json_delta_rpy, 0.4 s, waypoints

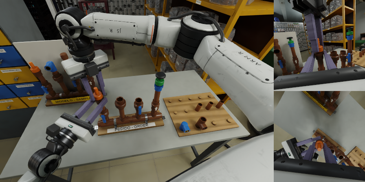R 508 -20 259, 0 0 -100, 26 -97 0, 35. L 511 -23 224, 67 -74 0, -74 -67 1, 38. Base. Head -24 45. Camera 144 -33 606, 65 -29 -71, -41 -91 0

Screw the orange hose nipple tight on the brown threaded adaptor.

{"right": {"position": {"x": 0.8, "y": -0.4, "z": -1.0}, "rotation": {"roll": 0.2, "pitch": -0.4, "yaw": -49.9}, "grip": 0.23}, "left": {"position": {"x": -0.7, "y": -0.9, "z": 0.1}, "rotation": {"roll": 0.3, "pitch": -0.3, "yaw": -0.2}, "grip": 0.00}, "base": {"forward": -0.1, "left": 0.0, "turn_left": 0.0}, "head": {"pan": 0.1, "tilt": -0.1}}
